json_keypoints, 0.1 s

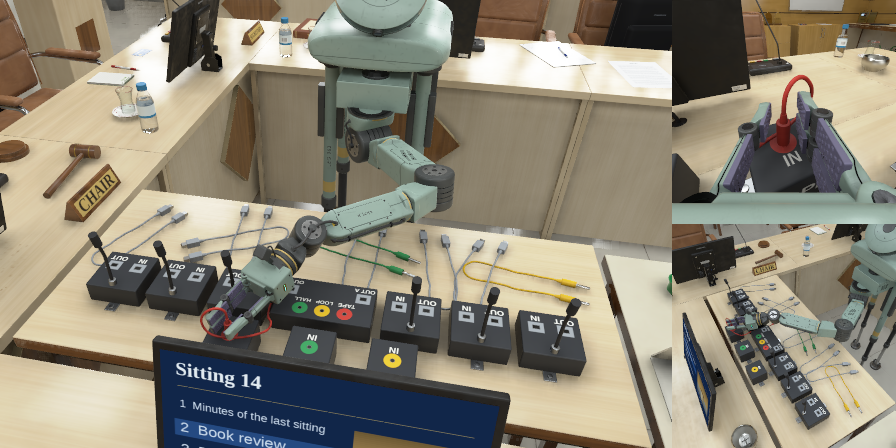R 1011 -151 93, 89 -41 -20, -42 -91 0, 29. Base. Camera 1645 162 827, -79 -14 -60, -19 98 1
{"arm": {"points": [903.7, -101.7, 116.9, 1020.7, -128.8, 93.4, 1000.4, -173.0, 93.5]}, "base": [0.0, 0.0, 0.000]}

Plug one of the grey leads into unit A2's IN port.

{"arm": {"points": [870.8, -86.4, 133.5, 987.0, -113.1, 105.4, 966.7, -157.4, 105.6]}, "base": [-0.1, 0.0, 0.000]}
